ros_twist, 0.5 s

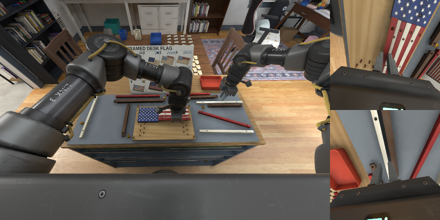R 598 -357 69, 0 0 -100, -100 -1 0, 17. L 449 -53 71, 12 0 -99, 99 1 12, 12. Base. Head 0 56. Camera 121 0 639, 56 0 -83, 0 -100 0

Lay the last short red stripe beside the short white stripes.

right_twist: {linear: {x: 0.000, y: 0.000, z: -0.045}, angular: {x: 0.00, y: 0.00, z: 0.00}}
right_gripper: {position: 0.017}
left_twist: {linear: {x: 0.001, y: 0.000, z: -0.021}, angular: {x: 0.00, y: 0.06, z: 0.02}}
left_gripper: {position: 0.000}
cmd_vel: {linear: {x: 0.000, y: 0.000}, angular: {z: 0.000}}
head: {pan: 0.00, tilt: 0.00}
